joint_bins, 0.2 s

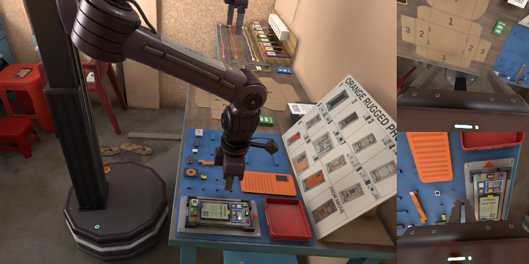R joints 61 81 -86 85 -65 -2 104, 389 -517 57, 0 1 -100, -19 -98 -1, 8. L joints 118 9 -111 82 -78 30 161, 511 17 314, 0 0 -100, 0 -100 0, 110. Torso joints 796. Base. Camera 199 -1003 607, 16 78 -60, 99 -16 6

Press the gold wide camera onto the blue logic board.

127 123 129 101 128 137 107 12 128 129 128 129 128 128 128 255 128 128 128 128
